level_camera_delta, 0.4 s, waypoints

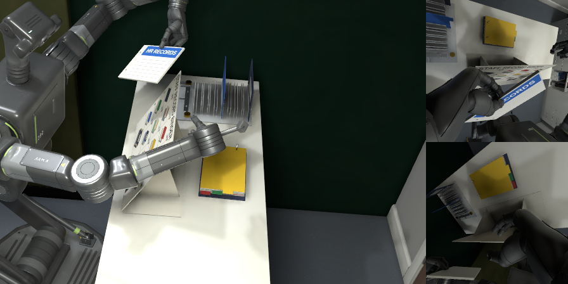R 39 1068 1214, -36 9 93, 22 97 -1, 35, tips 15 22 124, 24 71 125, 6 72 126, -10 40 66, -22 39 59. L -71 1013 1524, -56 31 -77, -55 -84 6, 1, tips 14 -39 124, 23 -55 125, 6 -55 125, -10 -43 56, -22 -41 51. Base. Camera 1383, 6 68 73, 100 -9 0

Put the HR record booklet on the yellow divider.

R409442539473473475501t500500500i500500500m500500500r500500500l500500500 L444533433498501540499t501477490i499510496m500509496r500500500l501501501 B500500500
